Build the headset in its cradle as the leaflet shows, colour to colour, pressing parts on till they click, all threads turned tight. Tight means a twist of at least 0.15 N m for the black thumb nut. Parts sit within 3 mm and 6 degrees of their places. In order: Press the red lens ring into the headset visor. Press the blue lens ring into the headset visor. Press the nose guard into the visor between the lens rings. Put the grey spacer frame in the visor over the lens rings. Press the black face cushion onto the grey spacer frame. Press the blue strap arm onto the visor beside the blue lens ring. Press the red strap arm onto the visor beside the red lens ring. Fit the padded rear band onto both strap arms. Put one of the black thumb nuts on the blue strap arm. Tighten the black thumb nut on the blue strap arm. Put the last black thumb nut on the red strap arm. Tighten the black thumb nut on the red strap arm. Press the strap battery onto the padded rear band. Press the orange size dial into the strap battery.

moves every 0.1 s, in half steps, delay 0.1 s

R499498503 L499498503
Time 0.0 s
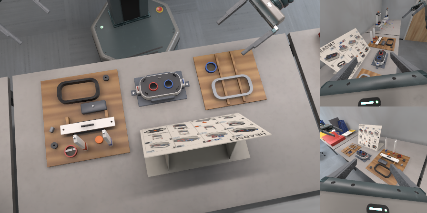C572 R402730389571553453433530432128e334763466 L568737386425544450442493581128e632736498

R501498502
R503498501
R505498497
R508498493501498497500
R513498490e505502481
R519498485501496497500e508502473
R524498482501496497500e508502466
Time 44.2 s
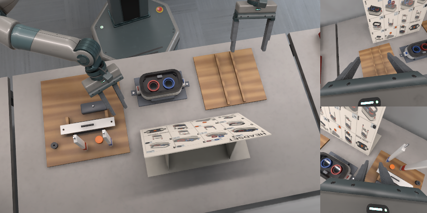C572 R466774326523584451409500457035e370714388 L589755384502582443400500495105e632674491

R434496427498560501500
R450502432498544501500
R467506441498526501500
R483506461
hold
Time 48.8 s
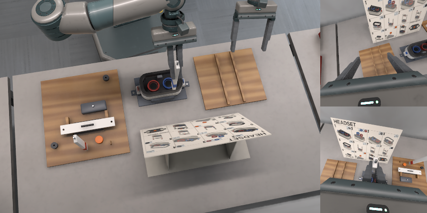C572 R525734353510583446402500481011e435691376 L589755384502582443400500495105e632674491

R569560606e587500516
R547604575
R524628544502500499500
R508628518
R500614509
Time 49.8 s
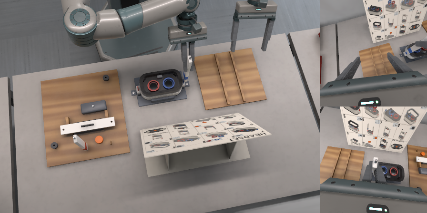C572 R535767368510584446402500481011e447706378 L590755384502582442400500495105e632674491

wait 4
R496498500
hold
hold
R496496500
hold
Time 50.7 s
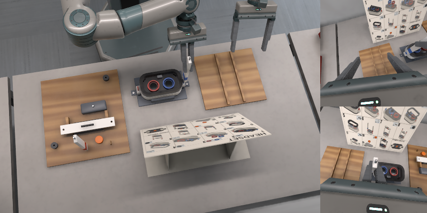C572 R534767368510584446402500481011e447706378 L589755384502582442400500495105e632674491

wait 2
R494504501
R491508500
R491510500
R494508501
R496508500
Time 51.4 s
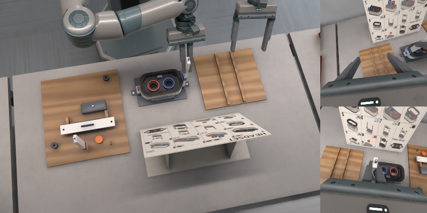C572 R533769368510584446402500481011e446707377 L589755384502582442400500495105e632674491

R498508501
R498512501
R498516501
R497520502
R497522502
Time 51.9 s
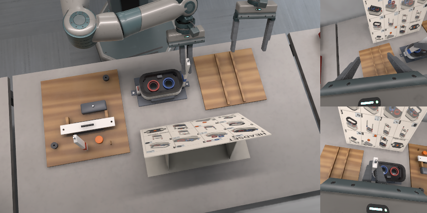C572 R534772368510584446402500481011e446709378 L589755384502582442400500495105e632674491

R497522502
R498522501
R498526501
R497534499
Re501514502
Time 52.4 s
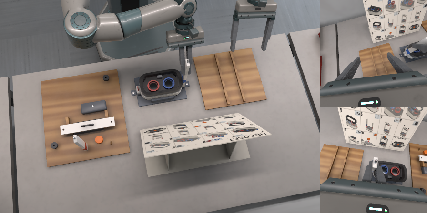C572 R534773368510583446402500481011e446711378 L589755384502582442400500495105e632674491

hold
hold
hold
hold
R496516500
R496502500
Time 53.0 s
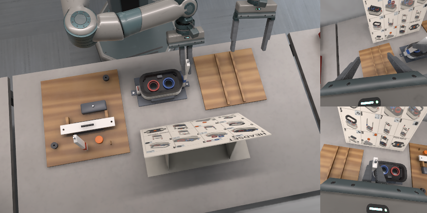C572 R534773368510583446402500481011e446710378 L589755384502582442400500495105e632674490

R496500500
R496500500500500500517
R497498502500500500500
hold
hold
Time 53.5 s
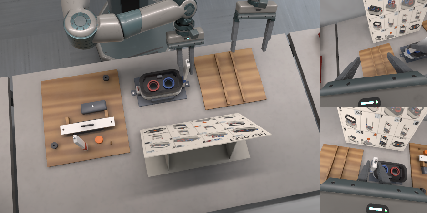C572 R533773368510584446402500482028e446710378 L589755384502582442400500495105e632674491

R497496506
R493488529
R485476559
R470460595e513482502
R451452612e509446500
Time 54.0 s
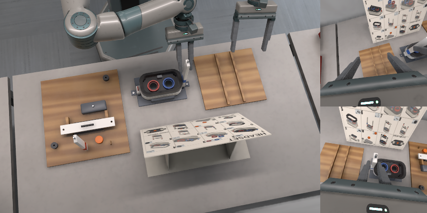C572 R531769378511584446402500481028e447709378 L589755384502582443400500495105e632674491

R414458580e468440493
R379470526e412450483
R359488465
R356500423503500501503
R359510400
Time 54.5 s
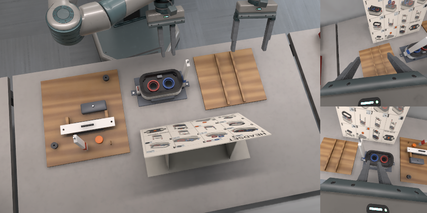C572 R507765377511584446402500481031e429700375 L589755384502582443400500495105e632674491

R365512394e320504507
R367512393e332500519
R367510393e333500529
R366510392e342504538
R366512392500500500503e354506545
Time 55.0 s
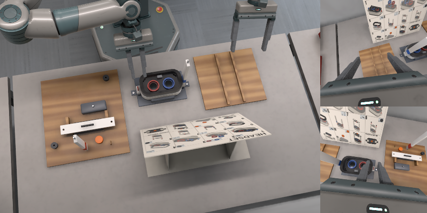C572 R483768357511584447402500481031e393701378 L589755384502582442400500495105e632674491

R366512392e365508550
R366512392500500500503e379506554
R367512393e391506554
R367510393500500500500e408504552
R370512394e421506547
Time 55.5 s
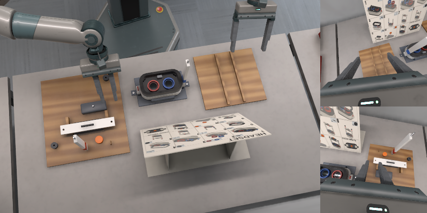C572 R456771334510585448402500481036e367702389 L589755384502582442400500495105e632674491

R375512396e437506540
R390514401e457506529
R410514408
R440514421
R465514437
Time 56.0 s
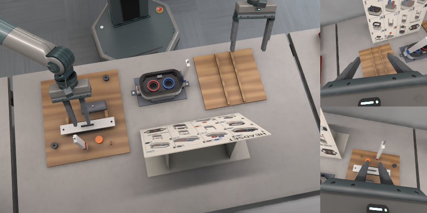C572 R435774314511585448402500481036e357703395 L589755384502582442400500495105e632674491

R486510459
hold
hold
hold
hold
hold
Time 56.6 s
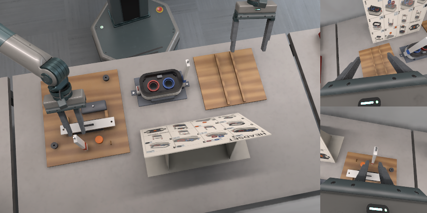C572 R433775309510584448402500481036e359704395 L589755384502582443400500495105e632674491

hold
R502498503
hold
R502498503
hold
R501498502
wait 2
R504504486
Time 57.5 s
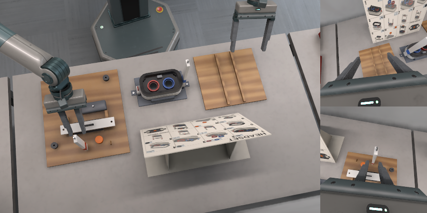C572 R434776309510584448402500481036e359704394 L589755384502582443400500495105e632674491

R507512471
R509518458
R510518456500502500500
R507514459
R507510468
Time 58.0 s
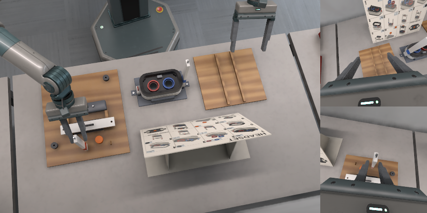C572 R435779301510585448402500481036e364706391 L589755383503582443400500495105e632674491

R504506482
R502502492498500501464
hold
hold
R498498501500500500500
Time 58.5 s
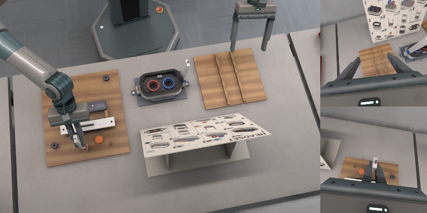C572 R436780299510585447402500482011e366706390 L589755384502582442400500495105e632674491

R498492501
R499466503
R502430503e497468499
R508390509e498452501
R517364522e497442504
R543372552e503444501
